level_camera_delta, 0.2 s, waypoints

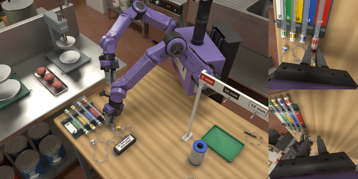R -141 878 925, 5 82 -57, 67 40 63, 27. L -147 989 742, -29 94 -18, 69 34 64, 18. Base. Camera 1015, -1 71 70, 100 2 0

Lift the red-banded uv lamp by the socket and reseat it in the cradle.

R500500500 L501487500506500498482 B500500500
